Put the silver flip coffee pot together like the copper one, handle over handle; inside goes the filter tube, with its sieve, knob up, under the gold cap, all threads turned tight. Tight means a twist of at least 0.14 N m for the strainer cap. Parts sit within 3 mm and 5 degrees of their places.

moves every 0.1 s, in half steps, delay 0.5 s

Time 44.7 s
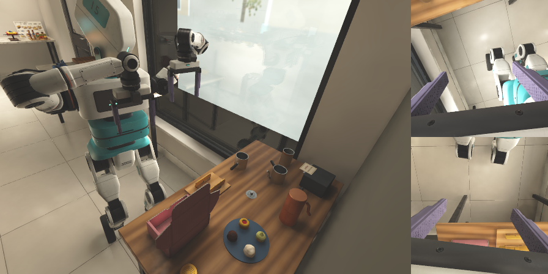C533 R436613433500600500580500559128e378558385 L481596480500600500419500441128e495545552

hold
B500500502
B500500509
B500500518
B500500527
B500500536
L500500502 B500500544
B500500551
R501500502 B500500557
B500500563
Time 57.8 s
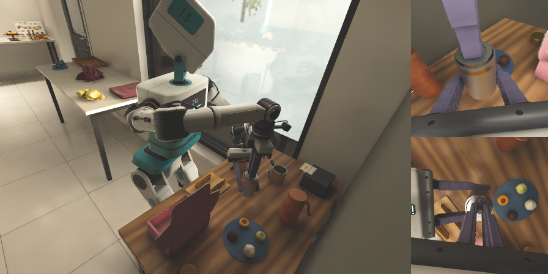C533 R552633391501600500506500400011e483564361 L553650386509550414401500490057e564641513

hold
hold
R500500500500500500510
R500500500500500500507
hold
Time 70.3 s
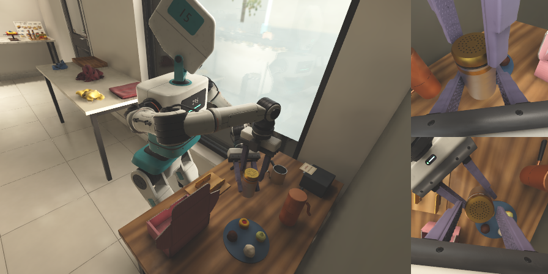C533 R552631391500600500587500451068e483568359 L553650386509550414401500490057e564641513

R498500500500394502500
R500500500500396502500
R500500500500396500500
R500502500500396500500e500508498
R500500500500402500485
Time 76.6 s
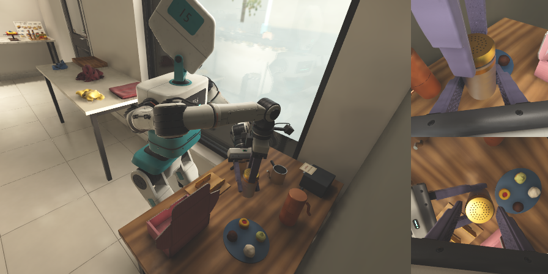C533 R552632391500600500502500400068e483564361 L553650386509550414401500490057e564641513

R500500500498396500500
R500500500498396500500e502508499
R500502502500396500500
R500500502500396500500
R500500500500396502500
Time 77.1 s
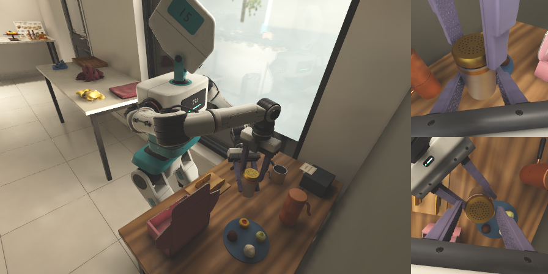C533 R552632390500600500586500449068e483568359 L552650386509550414401500490057e564640513

R500500498500396502500
R500500500500396500500e502508499
R500500500498396500500
R500500500498394500500
R500500500500400500485
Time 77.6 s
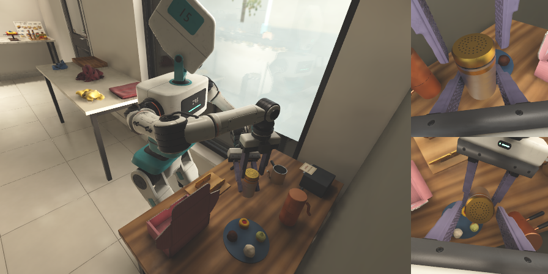C533 R552632391501600500589499545068e484572358 L553650386509550414401500490057e564640513

R500502500500430500500
R500500500500464500500
R500500500500486500500
R500500500500504500500
R500500500500544500500e498490501
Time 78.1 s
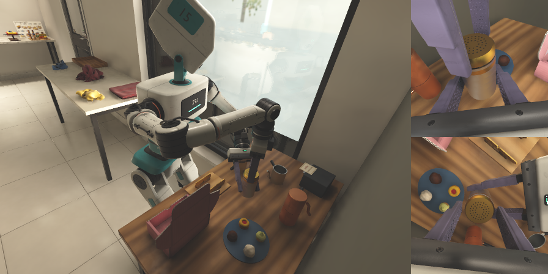C533 R552632391500600500509500600068e485575358 L553650386509550414401500490057e564640513

R500500500500584500500
R500500500500602500495
R500500500500606500500
R500500500500604500500e497484503
R500500500500604500500
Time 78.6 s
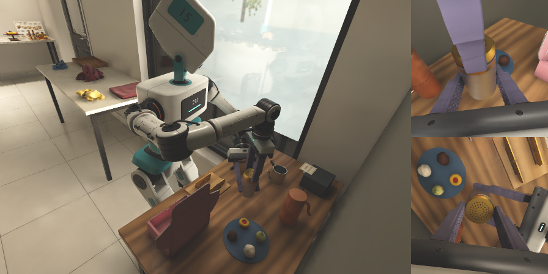C533 R552632390500600500491500600057e485575358 L552650386509550414401500490057e564640513

R500500500500604500500
R500500500500604498500
R500500500500606498500e495484503
R500500500500606500500
R500500500500604500500
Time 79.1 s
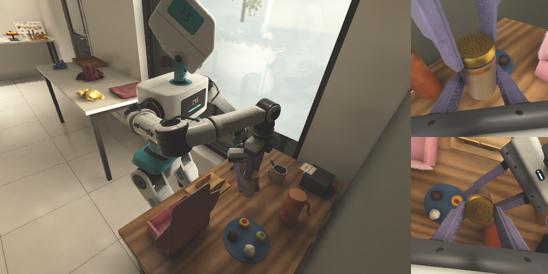C533 R552632390500600500577500564057e484572358 L553650386509550414401500490057e564640513

R500500500500604498500 L500500500500500502500
R500500500500604498500e495482505
R500500500500604498500
R502500500498604500500
R500500500498604500500
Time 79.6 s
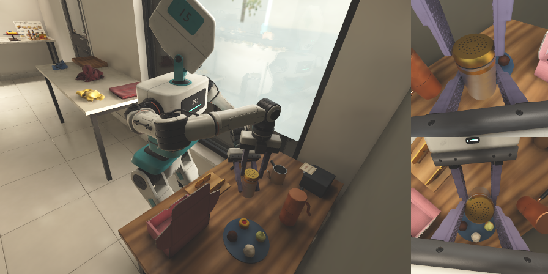C533 R552632390500600500595500469057e484568359 L552650386509550414401501490057e564640513

R500500500498606500500e496480507
R500500500500606500500
R500500500500604500500
R500500500500604500500
R500500500500604500500e497476512
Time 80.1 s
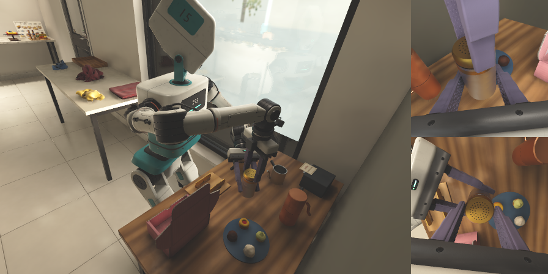C533 R552632391500600500524500403057e483564361 L552650386509549414401500490057e564641513

R500500500500604500500
R500500500500604500500
R500500500500604500500
R500500500500606500500
R500500500500606500500e498474518
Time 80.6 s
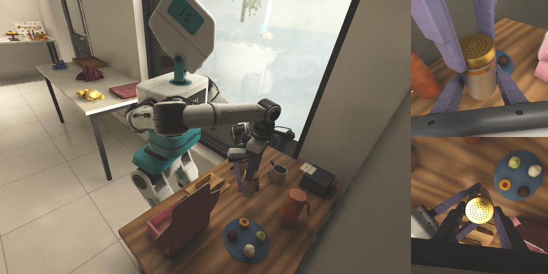C533 R552632390500600500431501428057e482559363 L553650386509550414401500490057e564640513

R500500500500604500500
R500500500500598500511
R500500500500570500500
R500500500500536500500
R500500500500514500500
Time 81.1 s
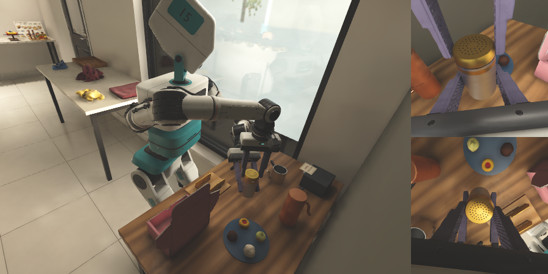C533 R552632390500600500402500521057e481553367 L553650386509550414401500490057e564640513

hold
hold
hold
hold
hold
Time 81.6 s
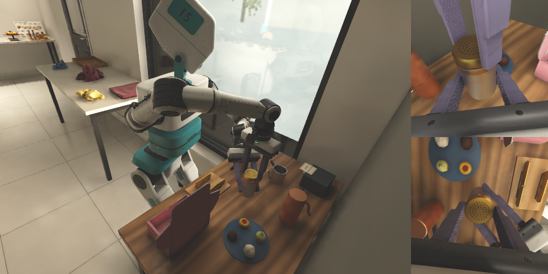C533 R552632390500600500434500576059e481550369 L552650386509550414401500490057e564640513

R500500500500456500500
R500500500498410500500
R500500500500396500500
R500500500500396500500
R500500500500396500500
R500500500500396500500e500516490
R500500500500396500500
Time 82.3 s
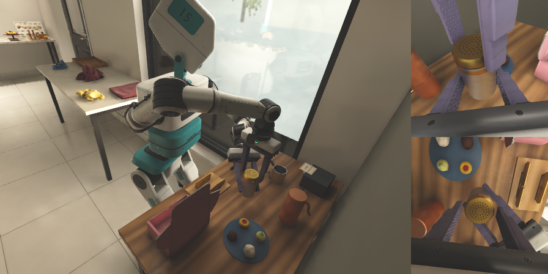C533 R552632390500600500419500558068e481552368 L552650386509550414401500490057e564640513

R500498500500396500500
R500500500500396500500
R500500500500396500500
R500500500500396500500e502514492
R500502500500394500500
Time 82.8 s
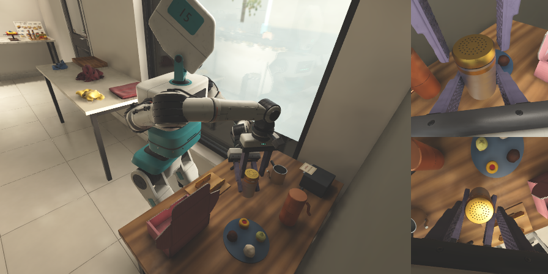C533 R552632390500600500407500462068e482558364 L552650386509550414401500490057e564641513

R500500500500394500500
R500500500500396500500
R500500500500396500500
R500502500500396500500e501510496
R500500500500396500500
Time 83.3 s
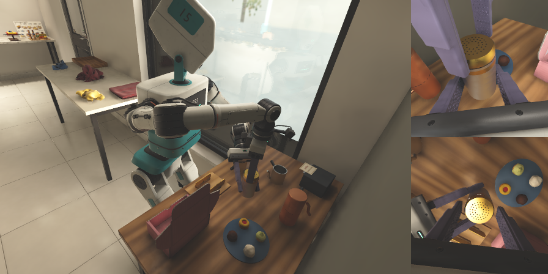C533 R552632390500600500482500402068e483563361 L552650386509550414401500490057e564640513

R500500500500396500500
R500500500500396500500
R500500500500396500500
R500500500500394500500
R500500500500394500500e500508498
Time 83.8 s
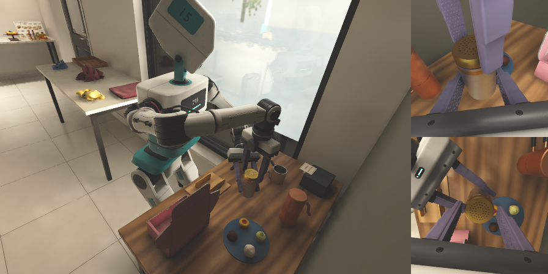C533 R552632390500600500574500433068e484567360 L552650386509550414401500490057e564640513

R500500500498396500500
R500500500498396500500
R500500502500396500500
R500500500500396500500
R500500500500396500500e504504501
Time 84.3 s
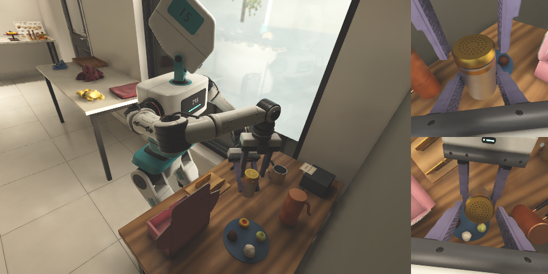C533 R552632390500600500596500527068e484572358 L552650386509550414401500490057e564640513

R500500500500400502485
R500500500498430500500
R500502500498464500500
R500500500500486500500
R500500500500504500500
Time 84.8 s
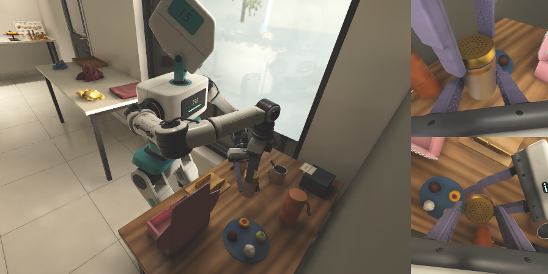C533 R552632390501600500528500596068e485575358 L553650386509550414401500490057e564640513

R500500500500544500500
R500500500500584500500
R500500500500600500495
R500500500500602500500e496488501
R500500500500604498500
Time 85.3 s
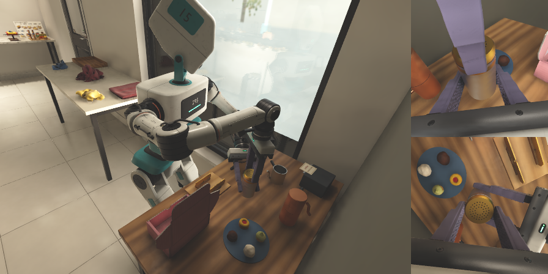C533 R552632390500600500484500599057e485576358 L552650386509550414401500490057e564640513

R500500500500604498500
R500500500502602499500e497484503
R500500500502602499500
R500498502500604498500
R500500502500604498500
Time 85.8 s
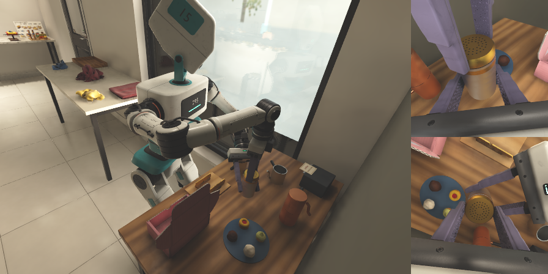C533 R552632390500600499561500579057e485573358 L553650386509550414401500490057e564640513

R502500500500602498500
R502500500500602498500e495484503
R502500500500604498500
R500498500500604498500
R500500500499602498500
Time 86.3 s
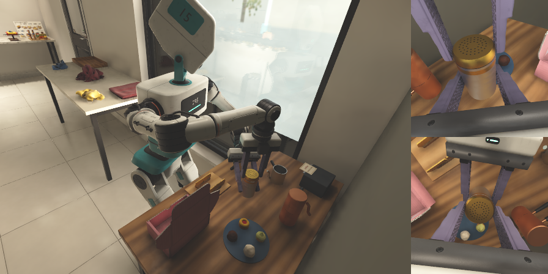C533 R552632390500600499600500491057e484570359 L552650386509550414401501490057e564641513

R500500500498602500500e494480507
R500500500498604500500
R500498500498604500500
R500498498500604500500
R500500498500602500500e496478509
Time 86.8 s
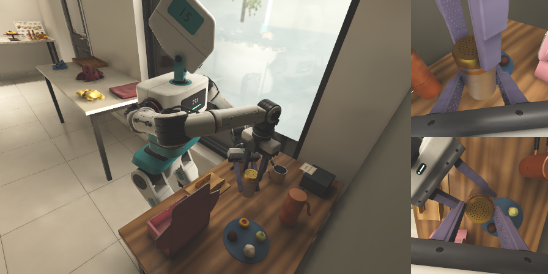C533 R552632390500600501547500412057e483566360 L553650386509549414401500490057e564641513

R500500500498602500500
R500500500498604500500
R500500500500604500500 L500500502
R500500500500604500500
R500498500500604500500
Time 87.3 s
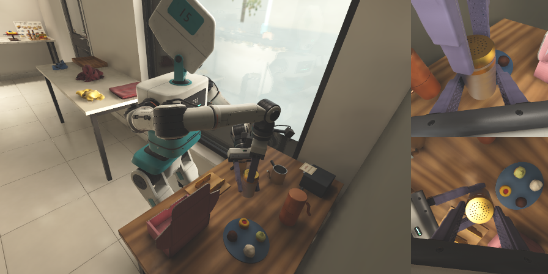C533 R552633390500600501451501413057e482561362 L553650386509550414401500490057e564640513

R500500500500600500500e498476516
R502500500500580500500
R500500498500556500500
R500500498500536498500
R500500500500522498500 L500500500500496500500
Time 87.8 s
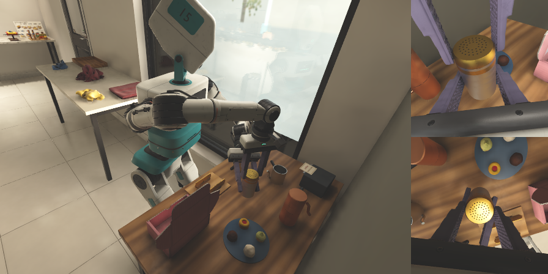C533 R552633390500600500400500492057e482556365 L552650386508550414400500491058e565640513

L500498500
hold
hold
R500500500500520500500
R500500500500540500500
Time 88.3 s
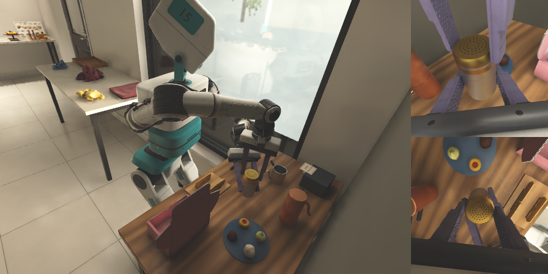C533 R552633390500600500412500547058e481553367 L552650386508550414400500491057e564640513

R500500500500542500500
R502500500500538500500
R500500500500528500500
R500500500500516498500
hold
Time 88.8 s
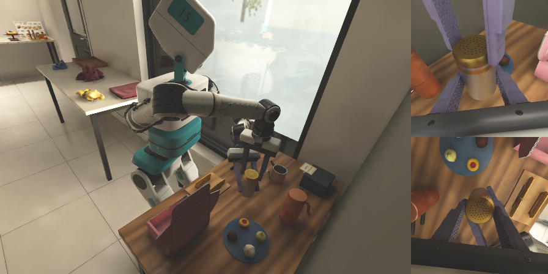C533 R552633390500600500418500557058e481552368 L552650386509550414400500490057e564640513

R500500500500502500500
hold
hold
R500500500500502500490 L500500500500500500533
hold
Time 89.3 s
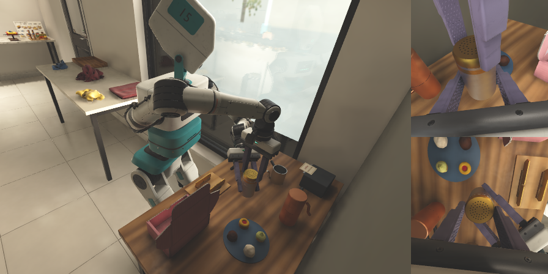C533 R552633390501600500435500576057e481551369 L552650386509550414401500490057e564640513

hold
hold
hold
hold
hold
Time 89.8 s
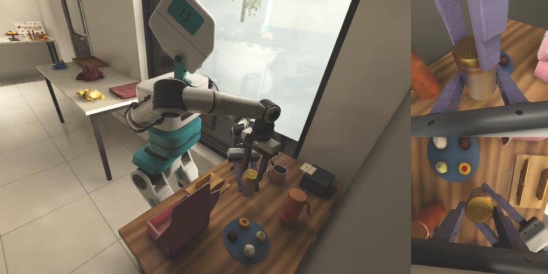C533 R552633390500600500435500576057e481551369 L552650386508550414400500490057e564640513

hold
L499494512
L496482534
L496472551502500500500
L497470557505500503500
R500486500500494500500 L507474557513498507500
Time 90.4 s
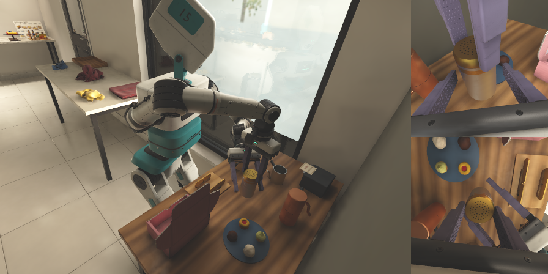C533 R552633390500600500436500577056e481551369 L552650386509550414401500490090e564640513

R500466502500484500500 L523480559524496514500e527460517
R500448508500474500500 L540486557531494515500
R501442515500468500500 L554494551531492515500
R502444525498464500500 L561500545531492515500
R503452540498462500500 L567504540531490515500
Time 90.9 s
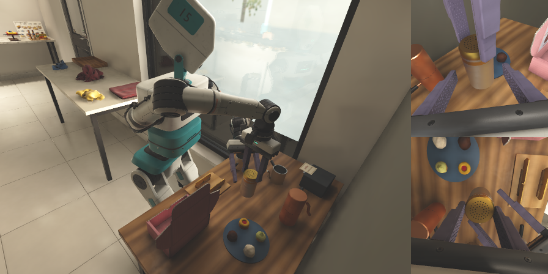C533 R552633390500600500435500576056e481550369 L552644398508553415401498489090e569636521

R505464550500462500500 L567502538532490514500
R507478557502464500500 L567502538532490514500
R506488561500464500500 L567504538532490512500
R506494563500462500500 L567504538533488510500
R505498565500462500500 L567502540533488510500
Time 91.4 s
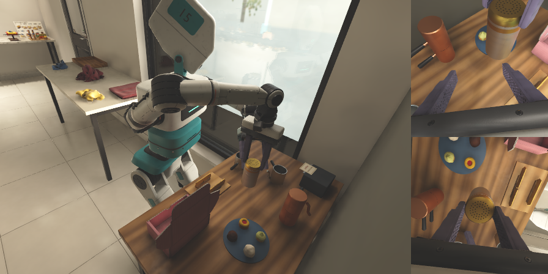C533 R553617396501600499414501551056e481547372 L567642413504577436403487479090e575623523

R505500565502464500500 L567504540533488510500
R505500565502464500500e524496530 L567510540531488507500
R506500563500462500500 L563520537531488507500e500460463
R508498563500462498500 L550532532530488505500e500460465
R506498563500464500500 L530540521526488502500e497472470
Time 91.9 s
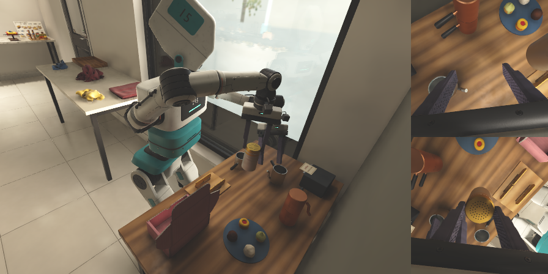C533 R554614412500600500402501521056e487546379 L584642423499592460407485466090e578611517

R506500563500464500500 L516534512518470504500e497488479
R506500563500464498500 L507516506511436505500
R506502563500462500500 L502504500507412506500
R506506563502462500500 L500498498505404505500
R505518559502464500500 L500500500505404505500
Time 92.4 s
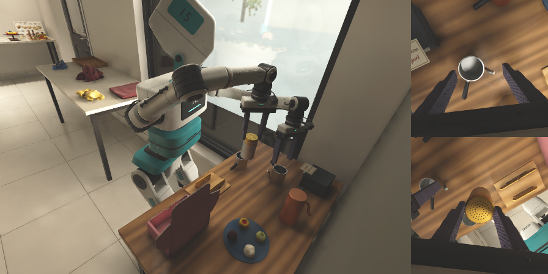C533 R556614430500600500401500484056e495546388 L600648433494599488413489453090e578601507

R506528555500464498500 L498500500505404505500
R504540544500462498500 L500500500505404505500
R503552531500462500500 L500500500504404507500
R502554519500466500500 L500502500504404507500
R500548510500472500500 L500502500506404508500
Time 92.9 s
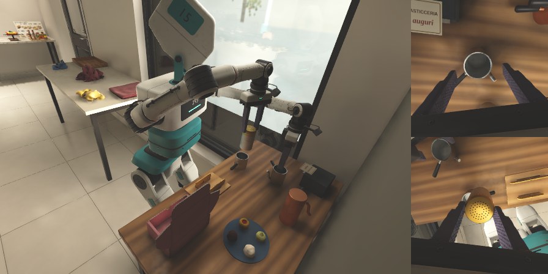C533 R557615447500600500413500450056e502549398 L601651434494600494465492407090e578601506

R499532504500480500500 L500500500505426505500
R500514500 L500498500501466502500
L500500500500492500500
L500500500
hold
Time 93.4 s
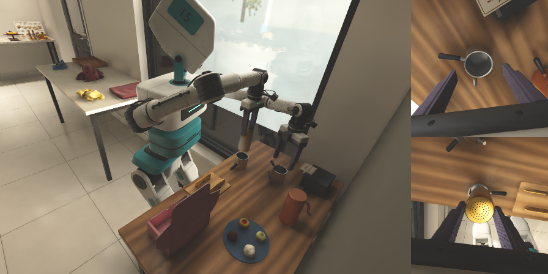C533 R558628457500600500435500424056e508556401 L601651434494600494554498416090e578602505

R500508500500500498500 L500516500
R500528502501500496500 L500546500
R500538502 L500562500e495540505
R500530500 L500558500e495536503
R500532502 L500538500500500500460
